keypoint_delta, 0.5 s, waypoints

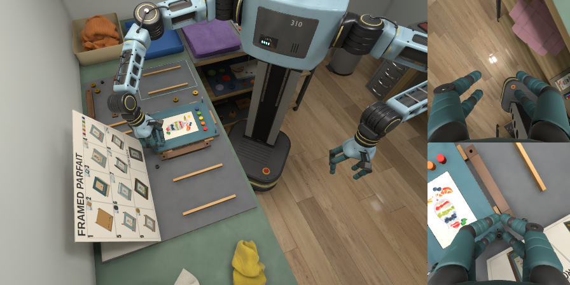R -219 769 497, 33 94 -6, -18 0 -98, 0, tips 19 -4 131, 19 9 131, -19 14 131, -19 -13 131. L 426 707 350, -5 98 -19, -97 0 26, 56, tips 19 36 131, 19 -36 131, -19 -36 131, -19 36 131. Base. Camera 1636, 0 84 54, 100 1 0

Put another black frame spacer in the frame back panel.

R500531500500499500500499500t500503499i500496498m500494498r500506498 L500500500496500501505500499t500501500i500500500m500500500r500500499
